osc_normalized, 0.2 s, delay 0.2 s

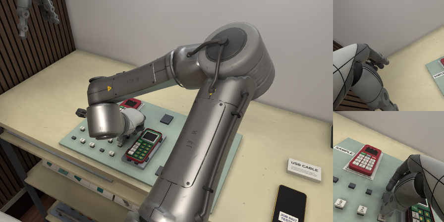R 551 -3 27, 17 18 -97, 96 -26 12, 0, tips 18 39 122, 19 63 124, 7 47 80, -11 43 71. L 595 263 323, 0 0 -100, -100 0 0, 104, tips 9 10 133, 25 -112 135, 7 -113 135, -11 -113 131. Camera 25 -299 628, 73 23 -65, 32 -95 2

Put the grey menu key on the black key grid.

[-0.001, -0.006, -0.006, 0.000, 0.000, 0.000, 1.00, 0.000, 0.000, 0.000, 0.000, 0.000, 0.000, 0.000, 0.000, 0.000, 0.000, 0.000, 0.000, 0.000, 0.000, 0.000, 0.000, 0.000, 0.000, -1.00, 0.000, 0.000, 0.000, 0.000, 0.000, 0.000, 0.000, 0.000, 0.000, 0.000, 0.000, 0.000]
